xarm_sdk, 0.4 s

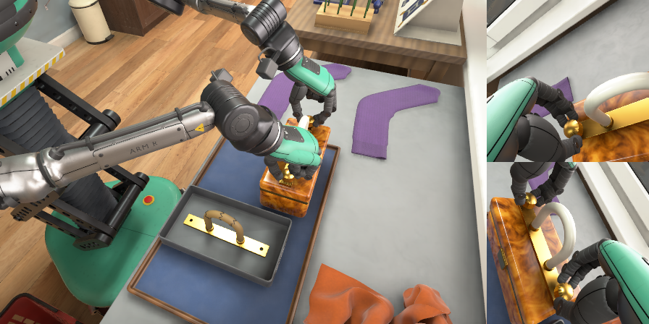R 636 -15 846, 0 1 -100, 80 60 0, 17, tips 15 31 124, 24 62 125, 5 63 125, -10 40 59, -21 39 53. L 652 139 846, 0 0 -100, -99 -12 0, 17, tips 16 -31 124, 24 -63 125, 6 -62 125, -10 -40 60, -21 -39 54. Camera 662 -340 1270, -20 60 -78, 96 29 -3
right.set_servo_cartesian([636.4, -15.1, 846.1, 179.8, -0.3, 126.7])
right.set_gripper_position(147)
right.move_thumb(15.0, 30.8, 123.8)
right.move_index(23.6, 61.5, 124.5)
right.move_middle(5.4, 63.3, 124.7)
right.move_ring(-9.9, 40.5, 58.7)
right.move_little(-21.2, 39.4, 53.2)
left.set_servo_cartesian([651.9, 139.2, 846.0, -179.9, 0.3, -83.2])
left.set_gripper_position(147)
left.move_thumb(15.6, -30.7, 123.8)
left.move_index(23.6, -62.5, 124.8)
left.move_middle(6.3, -62.2, 124.5)
left.move_ring(-10.0, -40.3, 59.6)
left.move_little(-21.2, -39.4, 53.8)

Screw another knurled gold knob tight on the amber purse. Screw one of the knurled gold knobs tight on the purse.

right.set_servo_cartesian([636.2, -14.3, 846.2, 179.9, -0.5, 80.3])
right.set_gripper_position(16)
right.move_thumb(17.4, 49.5, 117.6)
right.move_index(22.4, 54.1, 122.2)
right.move_middle(5.3, 54.8, 121.4)
right.move_ring(-9.9, 41.4, 56.9)
right.move_little(-21.1, 40.4, 51.4)
left.set_servo_cartesian([652.1, 138.8, 845.9, -179.9, 0.2, -132.6])
left.set_gripper_position(14)
left.move_thumb(17.3, -48.7, 117.8)
left.move_index(22.0, -52.8, 121.7)
left.move_middle(5.7, -54.7, 121.6)
left.move_ring(-10.1, -41.3, 57.1)
left.move_little(-21.1, -40.4, 52.2)
